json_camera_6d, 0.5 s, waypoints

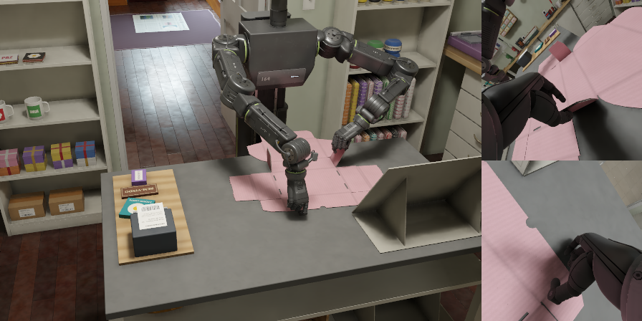R 175 141 1608, -19 52 83, 33 83 -44, 31, tips 13 9 91, 13 69 91, 5 37 63, -8 34 55, -18 33 50. L 361 -37 1824, -11 87 49, 94 -7 34, 10, tips 13 -24 104, 13 -56 105, 5 -36 63, -8 -33 55, -18 -33 50. Base. Camera 975, 1 -85 -52
{"right": {"position": [0.175, 0.141, 1.608], "rotation": [0.926, -0.188, 0.329, 0.327, 0.834, -0.444], "gripper": 0.031, "thumb": [0.013, 0.009, 0.091], "index": [0.013, 0.069, 0.091], "middle": [0.005, 0.037, 0.063], "ring": [-0.008, 0.034, 0.055], "little": [-0.018, 0.033, 0.050]}, "left": {"position": [0.361, -0.037, 1.824], "rotation": [-0.331, -0.496, 0.803, 0.937, -0.074, 0.340], "gripper": 0.010, "thumb": [0.013, -0.024, 0.104], "index": [0.013, -0.056, 0.105], "middle": [0.005, -0.036, 0.063], "ring": [-0.008, -0.033, 0.055], "little": [-0.018, -0.033, 0.050]}, "base": [0.000, 0.000, 0.000]}

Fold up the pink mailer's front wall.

{"right": {"position": [0.175, 0.142, 1.608], "rotation": [0.922, -0.188, 0.338, 0.334, 0.828, -0.450], "gripper": 0.032, "thumb": [0.013, 0.009, 0.092], "index": [0.013, 0.070, 0.092], "middle": [0.005, 0.037, 0.063], "ring": [-0.008, 0.034, 0.056], "little": [-0.018, 0.033, 0.051]}, "left": {"position": [0.349, -0.037, 1.822], "rotation": [-0.341, -0.495, 0.799, 0.933, -0.075, 0.352], "gripper": 0.001, "thumb": [0.013, -0.030, 0.104], "index": [0.013, -0.047, 0.105], "middle": [0.006, -0.036, 0.062], "ring": [-0.008, -0.033, 0.055], "little": [-0.018, -0.033, 0.049]}, "base": [0.000, -0.001, 0.000]}
